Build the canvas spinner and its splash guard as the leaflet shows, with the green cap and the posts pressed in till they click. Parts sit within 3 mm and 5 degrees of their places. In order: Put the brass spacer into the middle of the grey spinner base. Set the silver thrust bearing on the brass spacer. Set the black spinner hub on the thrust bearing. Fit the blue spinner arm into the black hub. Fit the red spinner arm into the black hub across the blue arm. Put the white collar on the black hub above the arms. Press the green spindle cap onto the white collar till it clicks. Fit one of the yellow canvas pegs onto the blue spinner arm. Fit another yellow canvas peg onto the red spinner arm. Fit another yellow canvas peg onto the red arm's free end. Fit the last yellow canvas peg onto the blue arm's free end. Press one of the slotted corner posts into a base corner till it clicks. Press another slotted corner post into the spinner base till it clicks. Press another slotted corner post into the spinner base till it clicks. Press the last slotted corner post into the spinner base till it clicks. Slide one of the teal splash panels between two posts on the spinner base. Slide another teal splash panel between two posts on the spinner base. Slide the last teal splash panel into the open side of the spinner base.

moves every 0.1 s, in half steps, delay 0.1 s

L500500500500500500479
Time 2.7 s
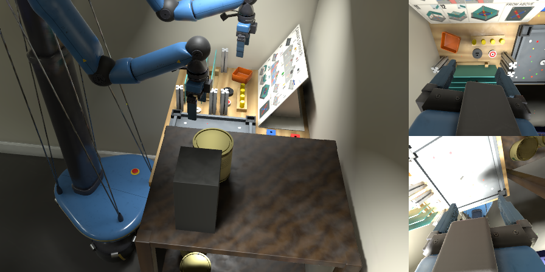C543 R497703499500600500469500405094e421670505 L544703597500600500469500405094e467663606

R486500500498500496500 L492500492
R462498497498500492500 L480504478498500496460
R438500497494500484500 L465510461498500492460
R422504494493500474500 L451518445498500490460
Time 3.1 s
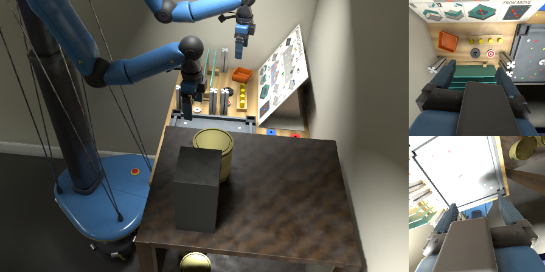C543 R492703498505600499469500405094e416672506 L542704594502600499469500405090e465665605

R410504494491500472500 L443524437496500488460
R406504494491500474500 L441528433494500486469
R406506496494500480500 L453526443496500488500
R406508496496500486500 L465524457498500494500
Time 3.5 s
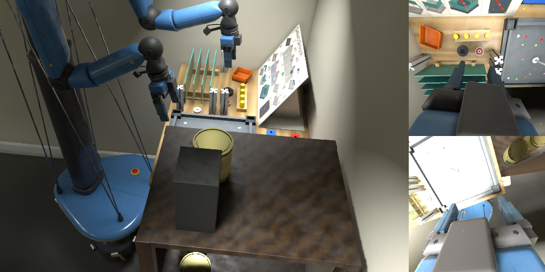C543 R472704497525597492469500405094e388678508 L529710580511599497469500405054e450671603

R406510496496500492500 L481516474498500498500
R404510498 L494508492
R400512498502500504500 L500502500
R400512498504500510500
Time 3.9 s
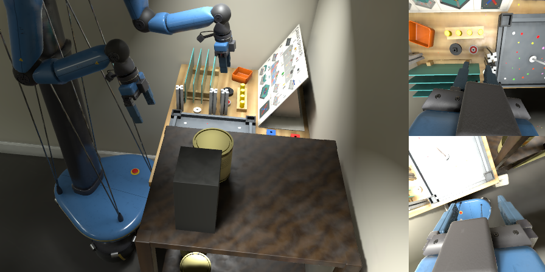C543 R450706497529595490469500405094e360674511 L526713575513599496469500405037e444673602

R398514498504500516500
R398518498506500520500
R412522498506500518500
R434524499504500514500
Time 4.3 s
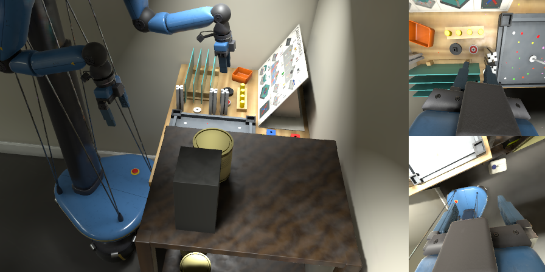C543 R428710496518598494469500405094e343667518 L526713575513599496469500405037e444673602

R460518501
hold
hold
hold
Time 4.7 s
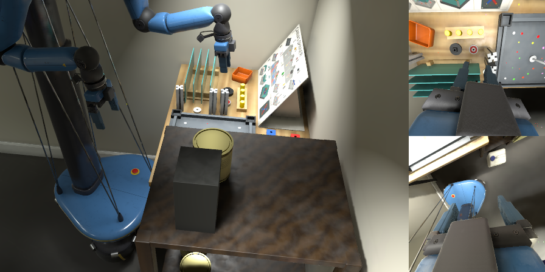C543 R421713497514599495469500405094e337663523 L526713576513599496469500405037e444673602

R500500498
B501500499
B504500490
B509500476
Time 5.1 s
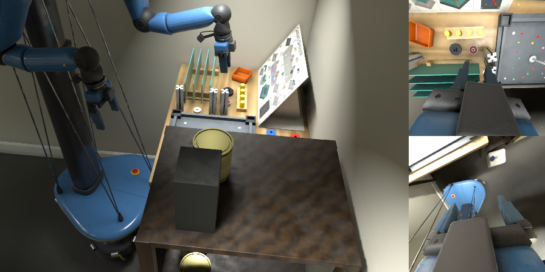C543 R421713496514599495469500405094e337663524 L526713575513599496468500405037e444673602

B514499460
B520498447
B524498438
B525498433
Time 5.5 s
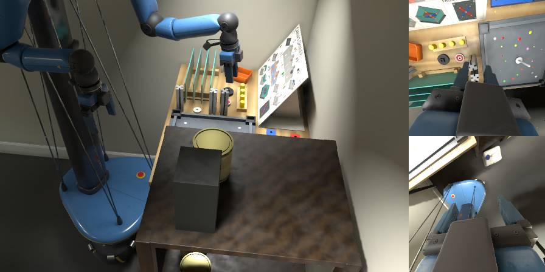C543 R417713489513599493456500410094e338663527 L532713553513599494456500410037e453673593

B525498432
B524498435
B521498442
B517498452
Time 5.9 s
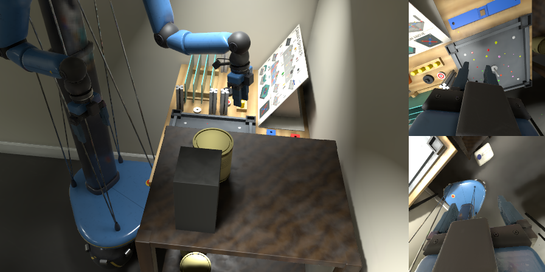C543 R412713478511599491439500421094e341663532 L537713518511599492439500421037e468673573

B512499466
B506500482
hold
hold
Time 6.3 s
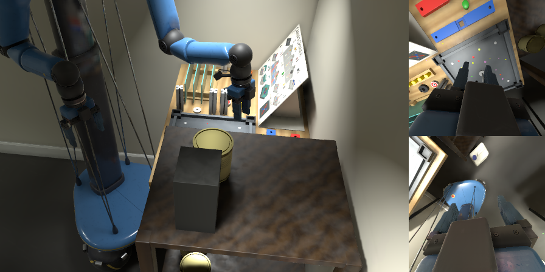C543 R408713474510599490432500427094e343663534 L536713502510599491432501427037e473673561

hold
hold
hold
hold
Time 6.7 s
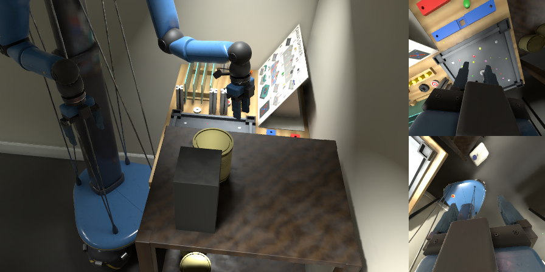C543 R408713475511599490432500426094e343663534 L536713503510599491432500427037e473673561

L509488492500498500500
L520474485499492498500
L536470473497484497500
L552470460496476495500
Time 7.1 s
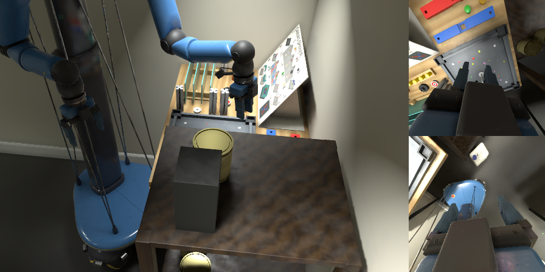C543 R408713475510599490432500426094e343663534 L539709500511599491435500424037e475672559

L563474453495472493500
L567478447496470491500
L567482447496468491500
L567482449497468493500
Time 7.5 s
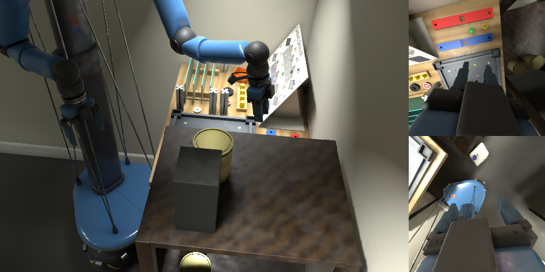C543 R408713475510599490432500426094e343663534 L553704489519598491453501412037e485667550

L566482452497470493500
L566484452496470491500
L567488449496470491500
L565492450496472491500
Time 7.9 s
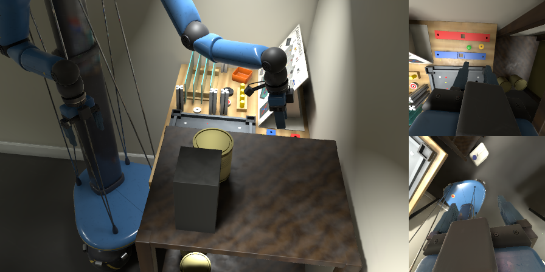C543 R408713475510599490432500426094e343663534 L568701478526596494476501403037e495656539

L554500459499480494500
L537508471500490496500
L520508485
hold
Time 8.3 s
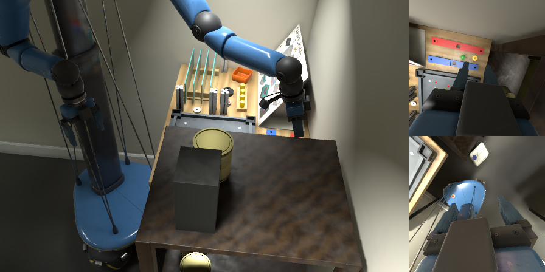C543 R408713474510599490432500426094e343663534 L578701470530595497488501401037e504642529

hold
hold
hold
hold
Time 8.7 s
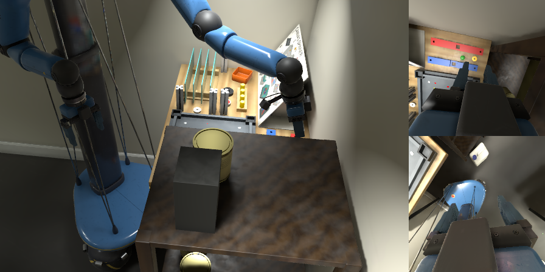C543 R408713475510599490432500426094e343663534 L579701470531595497488500401037e504642529

R500502500 L499502498
R500510500e500510500 L500508500e500508500
R500520500e500522500 L500518500e500520500
R500528500e500534500 L500530500e500532500
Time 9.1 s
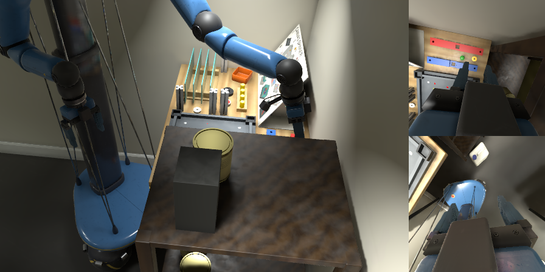C543 R408715475510599490432500426094e343664534 L579703470531595497488501401037e504642529

R500538500e500540500 L500538500e500538500
R500546500e500540500 L500548500e500540500
R500548500e498540501 L500550500e500540500
R500546500e498540501 L500546500e500540500
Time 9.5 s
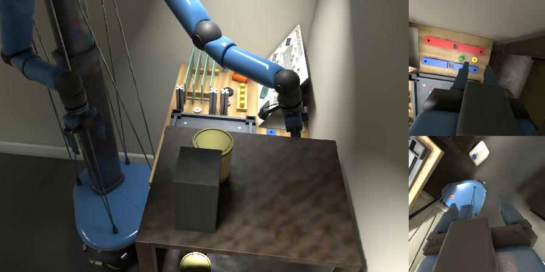C543 R408724475510599490432500426094e343672534 L579713470531595497488501401037e504650528

R500542500e500540500 L500540500e500540500
R498540501e500540500 L500538500e500540500
R498540501e500540500 L500538500e500540500
R500538500e500540500 L500538500e500542500
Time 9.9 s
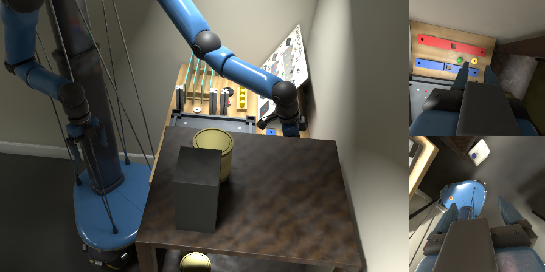C543 R408734475510599490432500426094e343681534 L579722470531595497488500401037e504659528

R500538500e500540500 L500540500e500542500
R500540500e500540500 L498542501e500542500
R500538500e500540500 L498538501e500540500
R500538500e500540500 L500538500e500540500
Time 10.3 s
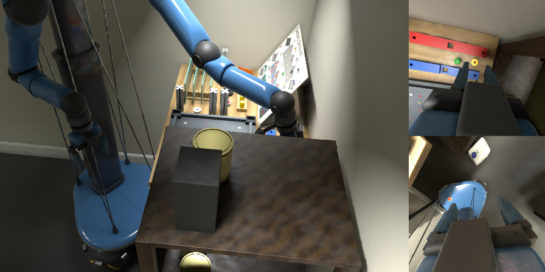C543 R408743475510599490432500426094e343690534 L578731470531595497488501401037e504668528

R500540500e500540500 L500538500e500540500
R500540500e500540500 L500538500e500540500
R500538500e500540500 L500538500e500540500
R500538500e500540500 L500540500e500540500
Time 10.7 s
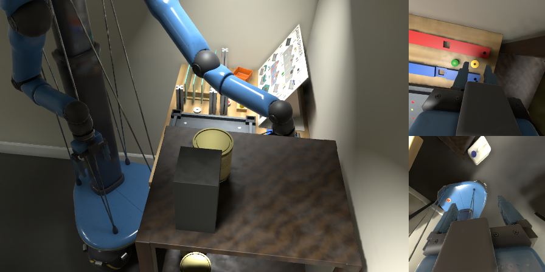C543 R408752475510599490432500426094e343699534 L579740470531595497488500401037e504677528

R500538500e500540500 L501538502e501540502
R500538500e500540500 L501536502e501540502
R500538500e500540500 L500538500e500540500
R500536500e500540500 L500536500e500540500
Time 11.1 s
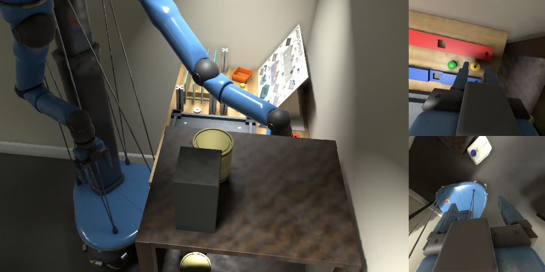C543 R408760474510599490432500426094e343708534 L579749470531595497488500401037e504686528

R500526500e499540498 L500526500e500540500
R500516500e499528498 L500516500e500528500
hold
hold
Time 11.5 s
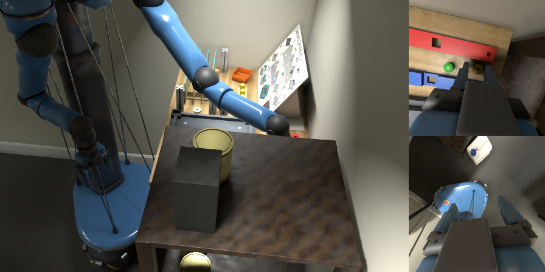C543 R408765474510599490432500426094e343716534 L579754470531595497488500401037e504694529

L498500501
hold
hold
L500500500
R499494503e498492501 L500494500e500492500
